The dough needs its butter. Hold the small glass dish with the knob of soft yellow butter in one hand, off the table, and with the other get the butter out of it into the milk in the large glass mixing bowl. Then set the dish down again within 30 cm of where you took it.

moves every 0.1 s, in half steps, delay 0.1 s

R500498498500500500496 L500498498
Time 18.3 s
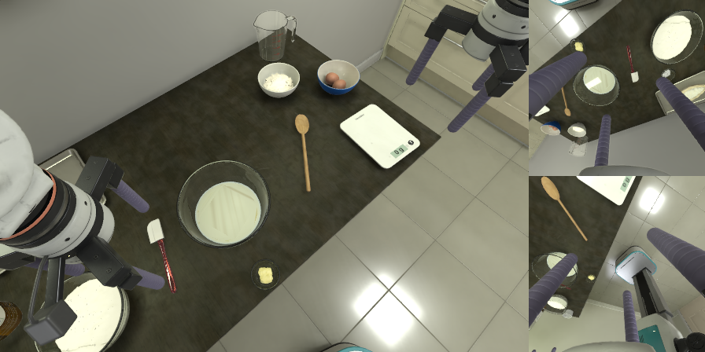C562 R576594333500600500593500537116e619518244 L448598268500600500407500463116e459515171

R494500492500496500500 L505508495499496494500
R485506486500492502491 L511524490499490485500
R474510481501486504500 L516540485501484480500
R468512478501482504495 L519550482500480473500
R467510476499482504500 L523550483501478469500
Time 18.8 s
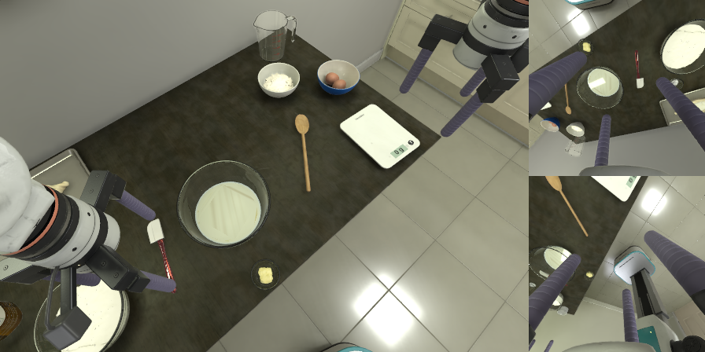C562 R572596330498600500590502544102e620518244 L451605266512599500411511455116e455516171

R467512474499482506494 L522550485501478469500
R467514474501482506500 L522550485499478471500
R465514473501480506494 L524550485499478471500
R465514475499480506500 L524550487501480469500e447542489
R467514476499482506495 L524550487501480469500e445546489
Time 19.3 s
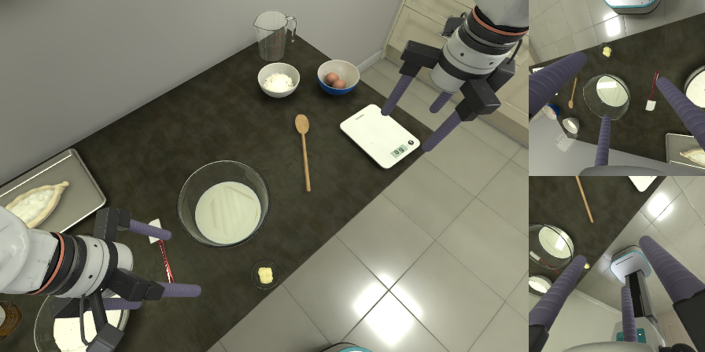C562 R562600323493600499580506560090e621518243 L457619263539592506430534438116e444524168

R467516476501482504500 L524550487501478471500e451546490
R469516476501482504495 L523548489501478471500
R469516474499482506500 L523548489501478471500
R469514476499482506494 L525548492501478471500
R469516476501480506500 L527548492499480469500
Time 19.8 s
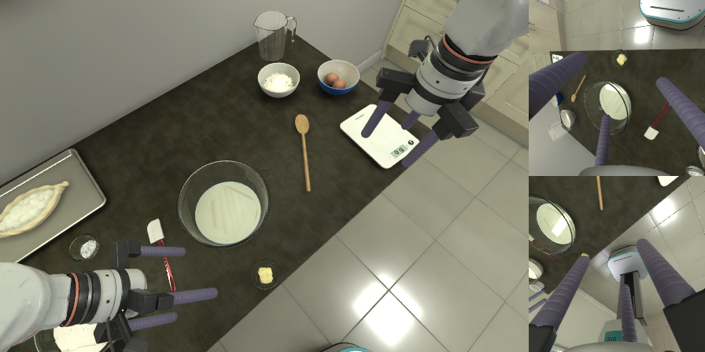C562 R552605317489599497568510573075e621519245 L463634260561577516456550426116e430536163

R467518474501480506494 L524546493499478469500
R467518474499480506500 L524546493501478471500
R469518474499482506495 L526546496501478471500
R471518476501482506500 L526546496501478471500
R472518479501482504495 L525546498501478471500
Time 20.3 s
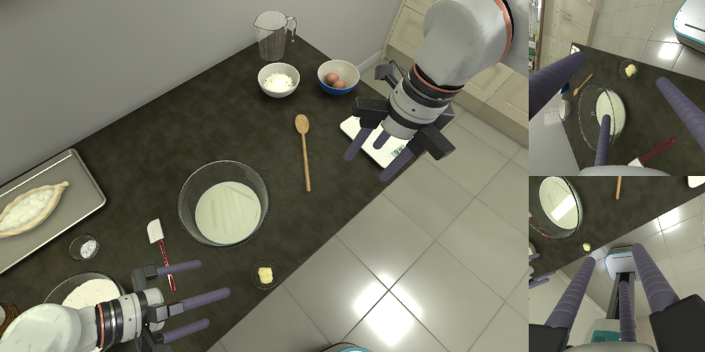C562 R543610310485599494552513584064e621521247 L470648259576557531488558419116e419553159

R473516477499482504500 L527544500501478471500
R473518477499482506493 L528544503501478469500
R471520476499482506500 L530542505501478469500
R469520474501480506496 L531542509501478471500e488562514
R471520475501482506500 L530538513500480473500e496548532
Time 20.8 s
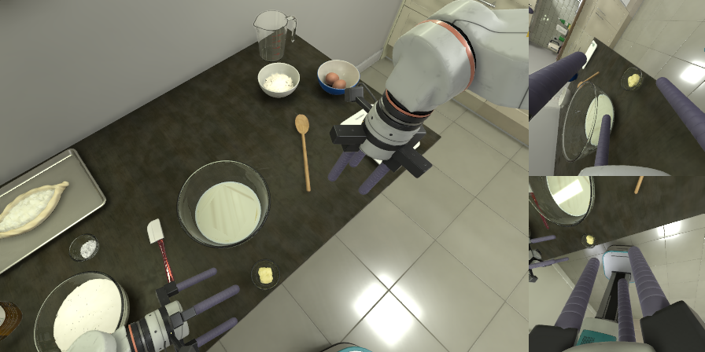C562 R534616304482598491536515592048e619523251 L477661260581534547522556421116e411574155

R480518481499484504500 L531534516500480473500e498546533
R485512486499488504500 L527526515501482478500
R488510489499492504500 L521518513502488484500
R492504490500494502500 L514508510500492490500
hold
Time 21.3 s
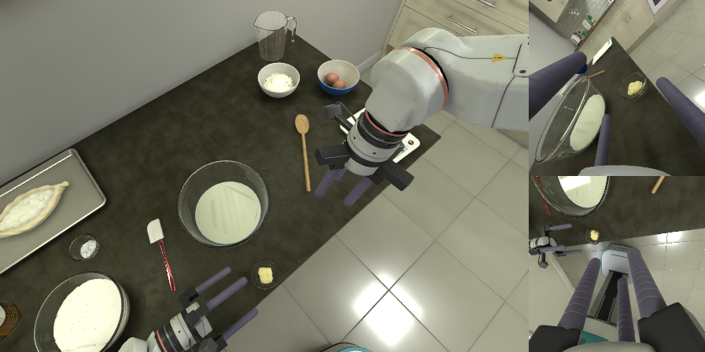C562 R528620300480597488524516596048e618526253 L483669264579518559545549426116e410586161

hold
hold
hold
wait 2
R507498498 L505496497
hold
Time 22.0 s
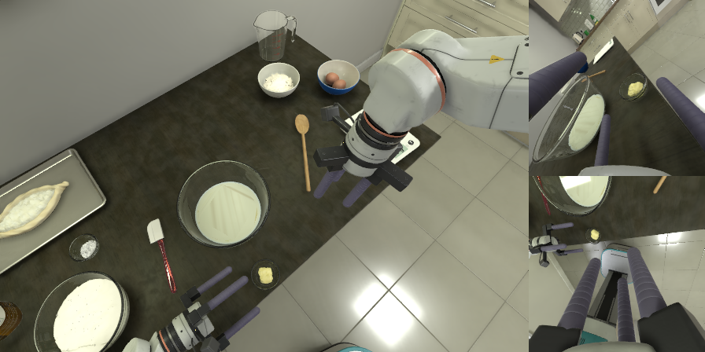C562 R528620300480597488523516596048e617526254 L484669264578517560546549426116e410588161

hold
hold
L504500501
R499500496500498502500e491500502 L513510507
R496504493501496502500e491500504 L523524514
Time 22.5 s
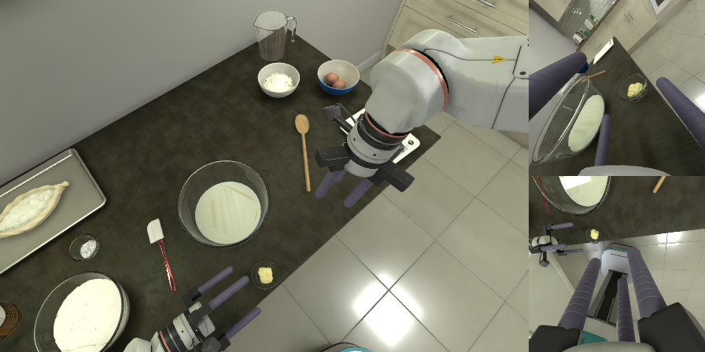C562 R528620300480597488523517596048e618526253 L484669265578517560546549426116e410588161

R492506492501494502500 L538532523
R492508490500492502500 L546534530
R492508492500492502500 L544526531
R494508492500494502500 L539514526
R494506490500494502500 L528506519
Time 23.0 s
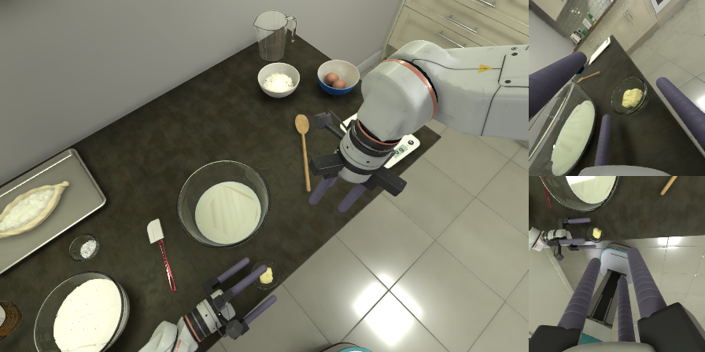C562 R525622298479597487516517597048e617527254 L494677272578517560546549426116e413594173

R493506488500492502500 L518500511500500500460
R491508487501492502500 L509498504500500500460
R488510489501492502500 L504498501500500500460
R490510489500492502500 L500498498
R492508490500494502500 L500498498502500500460
